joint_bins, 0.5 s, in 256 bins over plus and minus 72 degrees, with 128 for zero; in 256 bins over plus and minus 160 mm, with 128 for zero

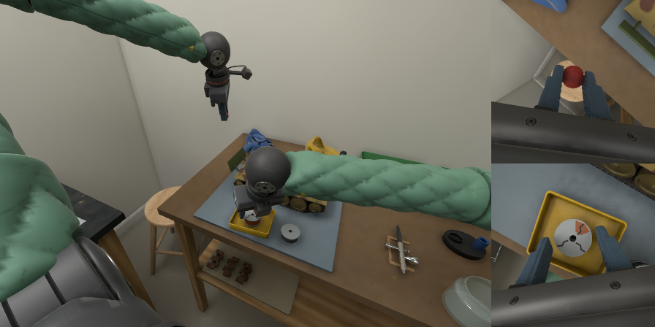R joints 88 2 -89 121 -112 83 66, 461 296 54, 22 30 -93, 80 -60 0, 55. L joints -1 128 -2 121 -77 58 158, 628 545 221, 30 17 -94, -76 -55 -34, 25. Torso joints 483. Camera 129 61 481, 65 51 -56, 62 -79 0

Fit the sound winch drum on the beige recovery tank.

129 141 130 139 130 131 134 158 128 128 128 128 128 128 128 0 130
